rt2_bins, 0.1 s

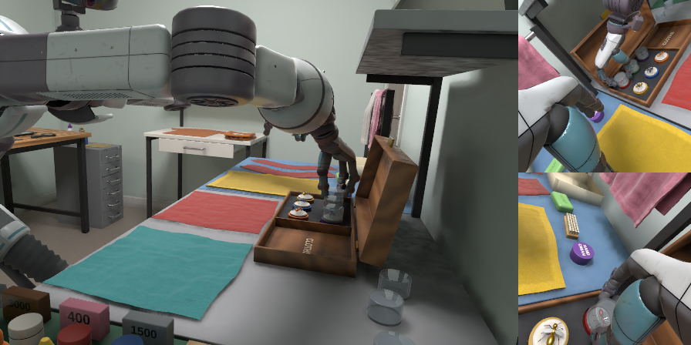R 828 147 838, 0 0 -100, 81 58 0, 42, tips 20 25 153, 30 87 155, 6 88 155. L 678 376 967, 0 0 -100, -77 64 0, 119, tips 22 14 152, 30 -130 154, 6 -130 154. Camera 648 -844 1096, -3 98 -22, 100 5 6

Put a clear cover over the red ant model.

0 128 128 127 128 128 128 196 128 128 128 128 128 128 128 128 128 128 128 128 128 128 128 0 128 128 128 128 128 128 128 128 128
